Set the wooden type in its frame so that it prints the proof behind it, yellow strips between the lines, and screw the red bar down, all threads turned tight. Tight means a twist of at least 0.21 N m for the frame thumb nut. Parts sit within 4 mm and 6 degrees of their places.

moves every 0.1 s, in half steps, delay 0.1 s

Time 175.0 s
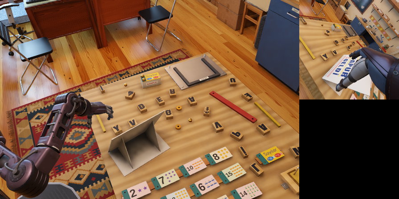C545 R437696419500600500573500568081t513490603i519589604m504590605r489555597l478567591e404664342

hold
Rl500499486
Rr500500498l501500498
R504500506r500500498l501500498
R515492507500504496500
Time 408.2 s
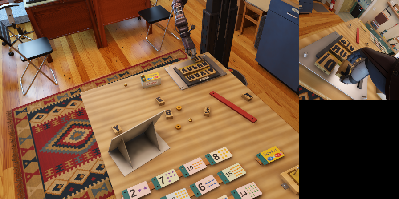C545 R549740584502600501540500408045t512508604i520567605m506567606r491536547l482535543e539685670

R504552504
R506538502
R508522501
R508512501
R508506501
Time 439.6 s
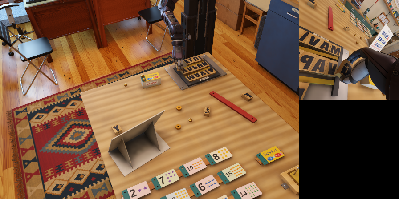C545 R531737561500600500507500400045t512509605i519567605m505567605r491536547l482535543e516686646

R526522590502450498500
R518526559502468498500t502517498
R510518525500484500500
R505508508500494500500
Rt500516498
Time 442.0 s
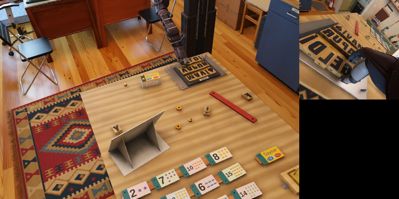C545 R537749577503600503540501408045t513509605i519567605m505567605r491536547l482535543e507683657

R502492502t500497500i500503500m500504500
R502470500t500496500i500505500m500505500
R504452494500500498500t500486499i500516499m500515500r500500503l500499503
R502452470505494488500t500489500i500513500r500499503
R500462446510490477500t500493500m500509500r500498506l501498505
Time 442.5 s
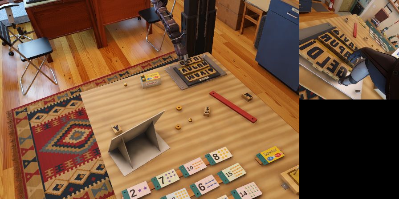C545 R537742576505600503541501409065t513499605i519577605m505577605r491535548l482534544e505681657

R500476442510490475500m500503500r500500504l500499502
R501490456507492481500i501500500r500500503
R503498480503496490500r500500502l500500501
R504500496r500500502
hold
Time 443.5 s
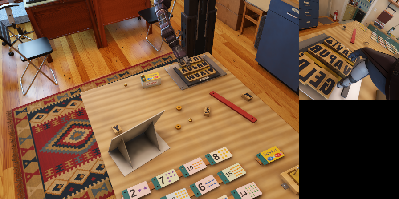C545 R537737565520597511547500412074t513496605i520582605m505583605r491534555l482533549e510679644

Rl500500501 B517510489
B522513486
B527515483
B531518481
B536520478
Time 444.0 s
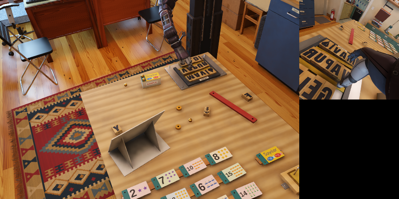C545 R540737560521597510542500409074t513496605i520582605m505583605r491534556l482533550e516679641

B540522475
B544524472
B546526470
B551528467
B553530466
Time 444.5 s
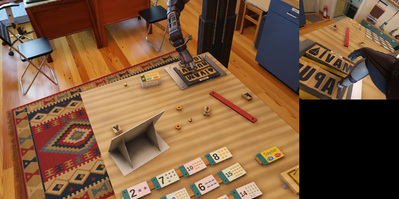C545 R546737549522597507532500405074t513496605i520582605m505583605r491534556l482533550e530679632

B556531464
B559532463
B560533462
B562534460
B564534459
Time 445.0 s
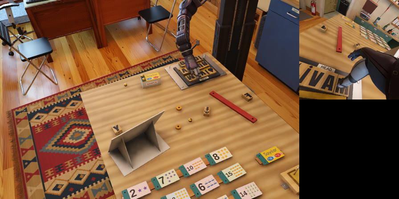C545 R552737534522597504518500402074t513496605i520582605m505583605r491534556l482533550e547679619

B563534460
B564535460
B563535460
B564535459
B563534460
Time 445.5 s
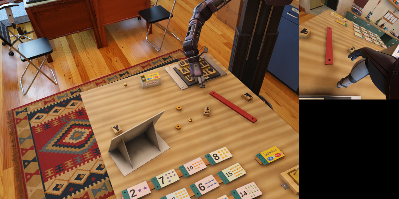C545 R555737516523597501503500400074t513496605i520582605m505583605r491534556l482533550e564678602

B561533462
B560533462
B558532463
B554530465
B552529467
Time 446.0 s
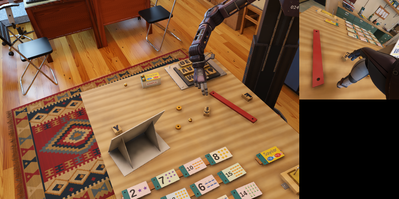C545 R559735500521598497489500401074t513496605i520582605m505583605r491534556l482533550e577678585

B549527469
B546525471
B542523474
B537521476
B532518478
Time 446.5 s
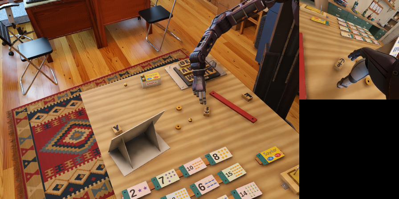C545 R555737487522597495478500402074t513496605i520582605m505583605r491534556l482533550e585678566

B528516482
B525515485
B520512488
B515509490
B509505494
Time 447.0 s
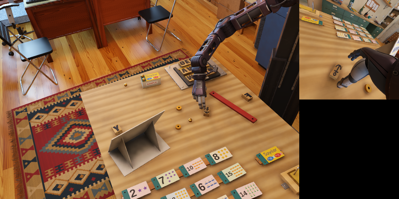C545 R554737478522597494471500404074t513496605i520582605m505583605r491534556l482533550e589679555

B504502497
hold
hold
hold
hold
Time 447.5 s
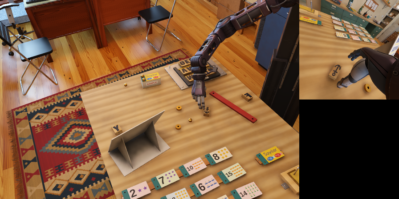C545 R553737479522597493471500404074t513496605i520582605m505583605r491534556l482533550e590679554

hold
hold
R508518497t500502500i500497500m500497500
R516538493t500504500i500495500m500495500
R519548491500498500500t500504500m500495500
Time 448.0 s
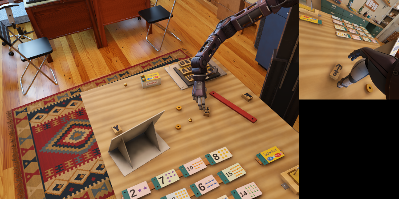C545 R554740478522597493471500404072t513497605i520581605m505581605r491534556l482533550e590679553

R519548491t500504500
R520542493t500504500i500497500m500497500
R516532495500500502500t500501500i500499500m500499500
R510516497
R504504500m500501500
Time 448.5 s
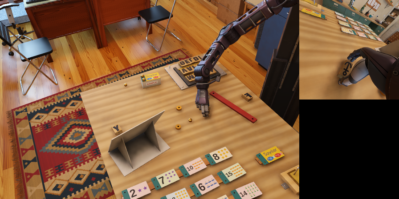C545 R559751476522597494472500404062t513502605i520576605m505576605r491534556l482533550e594685549

hold
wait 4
R502496500
hold
hold
hold
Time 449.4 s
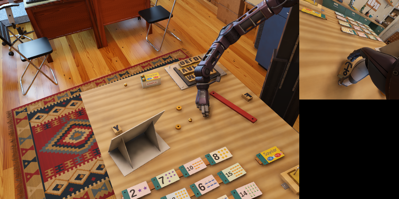C545 R559751476521597494472500404063t513501605i520577605m505577605r491534556l482533550e595686549

R500500498t500511500i500494500m500489500
R498502496
R500502498500498500500m500495500
Rt500498499i500495500m500499500
R502498500t500501500i500498500m500498500
Rt500507499i499496500m500494499r500500498l500500498
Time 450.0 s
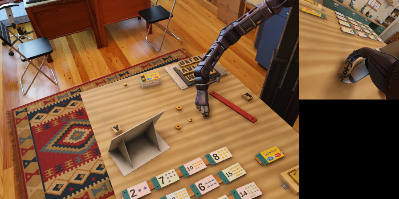C545 R558752476522597494472500404048t513509605i520570605m505570605r491534556l482533550e595686547

Rt501515499i499494500m500492499l501500498
Rr500500497
Rt500516498i500492499m500490498l501501498
Rr500500498
R502494500500502500500r500500498l500500498
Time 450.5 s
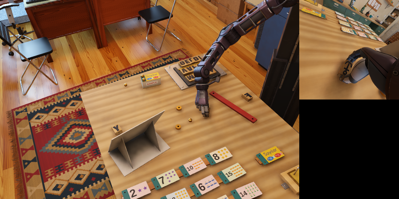C545 R558752476522597494472500404045t513510605i520568605m505568605r491533553l482533548e595686547

R500472504500504500500r500500498l500500498
R497448516500510500500
R487440547500532500500t501516498r500500498l500500498
R479442578500552500500
R478460590500562500500r500501498l500501498
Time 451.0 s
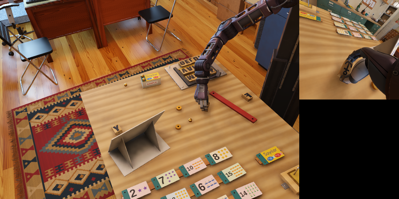C545 R556743481521597492461500408045t513510605i520568605m506568605r492533550l482534545e592681558

R479480594500568500500e534488584
R477494594500570500500e557520568
R473500596500570500500e570536551
R471502596500570500500r500501499l500501499e571540535
R473504598500572500500
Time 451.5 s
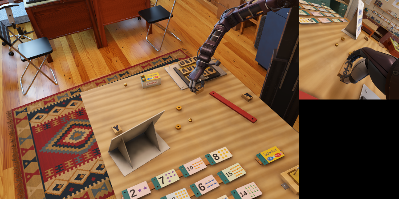C545 R549737506512597481415500448045t513510605i520568605m506567605r492534549l482535543e603679579

R475504600500572500500
R475504598502570498500
R475504596502570498500t502516498r500501499
R475504594502572500500
R477504594502572500500
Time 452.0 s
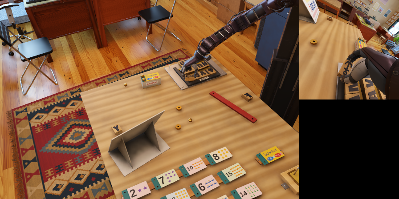C545 R540737532498597477401500510045t513510605i520568605m506567605r492535547l481535542e618689582

R477506594500570498500e506520477
R476506592500570498500e494514474
R475506594502572498500e484512469
R476510590502570498500e475508466
R478516584500566498500e468502466
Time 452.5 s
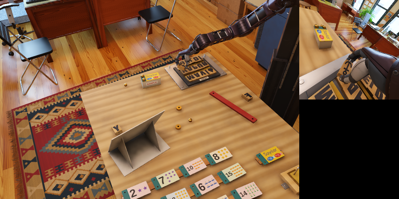C545 R532737559484597483428500569045t514510605i520568605m506567605r492536547l481536542e620694576

R484524563500550498500
R493530539502532498500
R499522516502518498500
R502510502
hold
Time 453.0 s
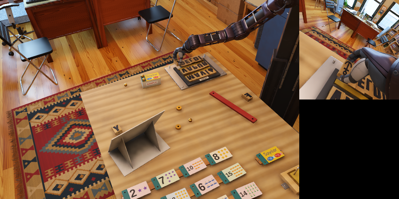C545 R528742574479597490459500591045t514510605i520568605m506567605r492536547l481536542e614694570

hold
hold
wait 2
R502500496t500516498
hold
hold
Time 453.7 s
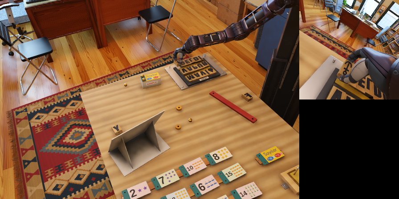C545 R528743574480598491461500592045t513510605i520568605m506567605r492536547l481536542e614694570

hold
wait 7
R502506504500498500500
R504516506502496498500
R508516505
R508512501
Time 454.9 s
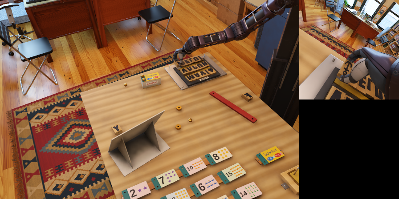C545 R528745575481598491459500591045t513510605i520568605m506567605r492536547l481536542e614694570

R506514500
R504518496
R502516496
R502512496
hold
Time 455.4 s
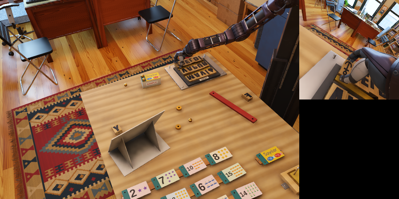C545 R529749575481598491459500591045t513510605i520568605m506567605r492536547l481536542e614695569

hold
hold
R502500498t499512499i500495500m499493499
R502498498t500504500i500498500m500498500
R502496498t500499500i500501500m500501500
R502490498t500497500i500503500m500503500
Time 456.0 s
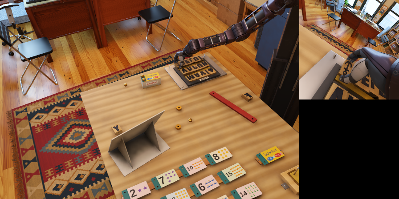C545 R529749575481598491459500591046t513509605i520568605m506568605r492536547l481536542e614695568

R502468500t500495500i500505500m500505500
R502450498500496500500t500490500i500510500m500511500r500499504l500499503
R507448487502474500500t500493500m500509500r500499503l500499502
R511458479504450500500r500498506l500499504e526484552
R512474475504438502500m500501500r500500503l501498505e528480558
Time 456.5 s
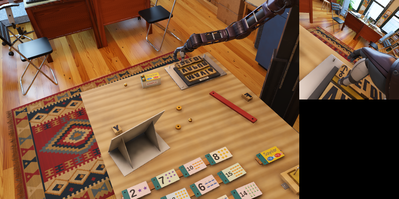C545 R530740573482598490447499585066t513500605i520578605m506578605r492535550l481535544e616694573

R514490473504434502500t499500500r500500503e526478552
R514498471504434502500r500500502e522474549
R514498471504434502500e514466549
R514498473504434504500r500500502l500500501e506458550
R514500473504434504500
